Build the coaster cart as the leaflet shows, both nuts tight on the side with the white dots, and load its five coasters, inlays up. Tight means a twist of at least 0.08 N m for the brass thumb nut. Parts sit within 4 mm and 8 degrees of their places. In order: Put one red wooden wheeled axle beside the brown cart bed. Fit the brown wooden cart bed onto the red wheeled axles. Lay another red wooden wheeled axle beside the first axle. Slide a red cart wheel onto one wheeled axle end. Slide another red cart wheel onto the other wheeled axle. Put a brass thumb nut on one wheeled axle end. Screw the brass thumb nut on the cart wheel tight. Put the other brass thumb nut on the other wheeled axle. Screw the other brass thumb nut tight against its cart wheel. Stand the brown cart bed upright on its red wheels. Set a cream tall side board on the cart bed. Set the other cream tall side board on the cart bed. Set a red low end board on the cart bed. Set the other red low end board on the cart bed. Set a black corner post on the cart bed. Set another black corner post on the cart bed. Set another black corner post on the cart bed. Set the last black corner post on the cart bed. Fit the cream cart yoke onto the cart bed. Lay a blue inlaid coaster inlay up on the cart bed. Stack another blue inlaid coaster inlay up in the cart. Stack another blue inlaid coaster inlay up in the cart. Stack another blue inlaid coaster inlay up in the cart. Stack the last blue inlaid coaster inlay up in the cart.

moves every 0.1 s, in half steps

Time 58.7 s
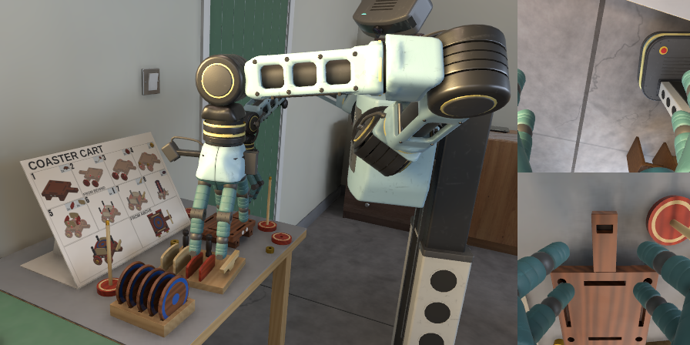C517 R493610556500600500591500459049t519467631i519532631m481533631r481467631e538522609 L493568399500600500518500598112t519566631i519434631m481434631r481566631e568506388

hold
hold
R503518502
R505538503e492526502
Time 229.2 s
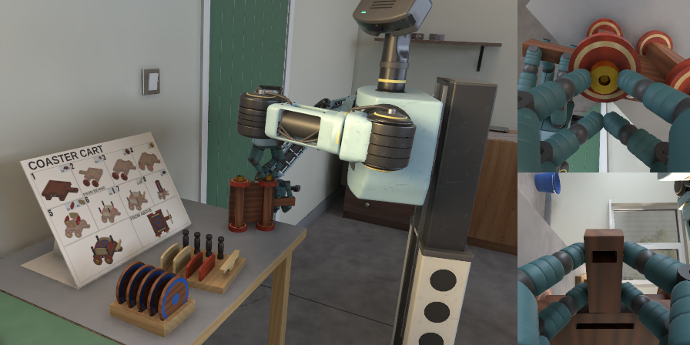C517 R525615562523500403500400500019t518483630i519518630m481518630r481483630e561557625 L511591557500600500406500466017t518517631i519484631m481494627r481506627e504537481

L526500498500642500500t500483494i500524489
L526500493500644500500
L522500488500644500500
L520500484500644500500
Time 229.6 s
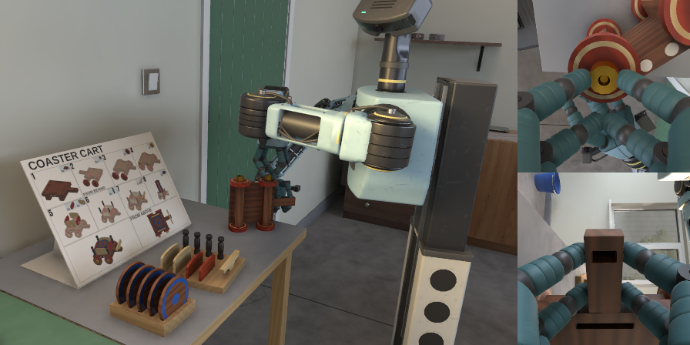C517 R525615562523500403500400500019t518483630i519518630m481518630r481483630e561557625 L514592557500600499413500549016t518516631i519484631m481494627r481505627e505537481

L518500481501642498500
L514500478501642498500
L508500477501642498500
L504500476500644500500
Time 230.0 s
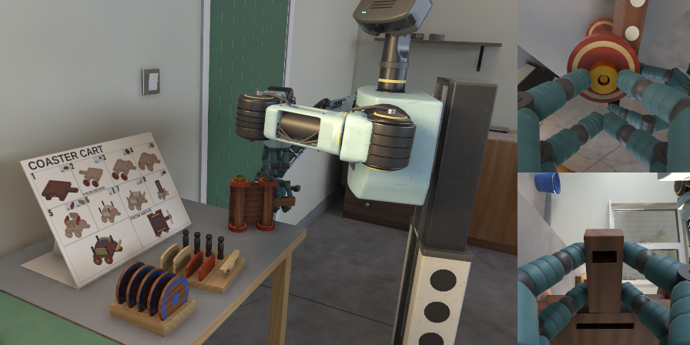C517 R525615562523500403500400500019t518483630i519518630m481518630r481483630e561557625 L517592554500600500480500598016t518516631i519484631m481494627r481505627e503538479

L499500476500644500500
L495500475500644500500
L490500479500642500500
L486500481500634500500t500488495i500519492m500509495r500491495
